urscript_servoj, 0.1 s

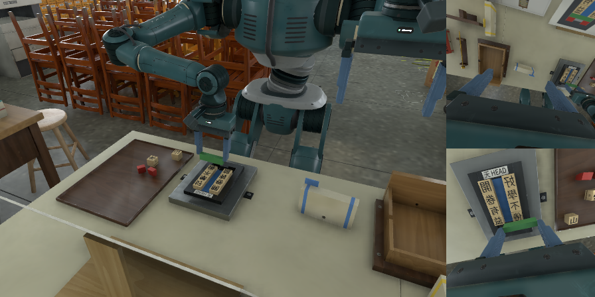R joints 76 29 -96 113 -106 86 -96, 362 -78 84, 0 -5 -100, 3 -100 5, 68. L joints 121 49 -106 89 109 -98 39, 482 282 347, 0 0 -100, 0 -100 0, 110. Torso joints 384. Base. Camera 967 240 538, -76 -36 -54, -42 91 -2
servoj([1.3349, 0.5104, -1.6761, 1.9807, -1.8507, 1.5021, -1.6767]) # right
rq_move(98) # right
servoj([2.1043, 0.8623, -1.8429, 1.5604, 1.9103, -1.7157, 0.6759]) # left
rq_move(0) # left
set_torso([0.384])
set_base([0.000, 0.000, 0.0000])

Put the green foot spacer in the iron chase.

servoj([1.3130, 0.4397, -1.6847, 1.9732, -1.8732, 1.5086, -1.5892]) # right
rq_move(121) # right
